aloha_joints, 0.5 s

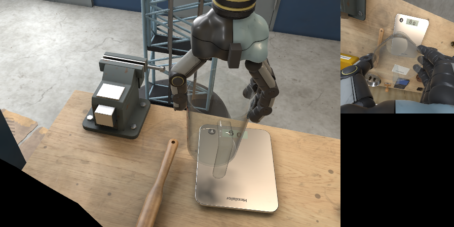R joints -14 32 7 94 -4 54 -83, 725 231 219, 1 1 -100, -25 97 1, 113, tips 0 -69 176, 30 58 178, 0 67 178, -30 60 178. Torso joints 591. Camera 1168 244 633, -68 -16 -72, -24 97 2
[-0.244, 0.564, 0.117, 1.636, -0.063, 0.935, -1.441, 0.74, 0.000, -0.069, 0.176, 0.030, 0.058, 0.178, 0.000, 0.067, 0.178, -0.030, 0.060, 0.178, 0.591]

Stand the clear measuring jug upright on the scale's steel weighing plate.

[-0.332, 0.649, 0.100, 1.634, -0.054, 0.841, -1.252, 0.64, 0.000, -0.056, 0.177, 0.030, 0.049, 0.178, 0.000, 0.058, 0.179, -0.030, 0.050, 0.178, 0.591]
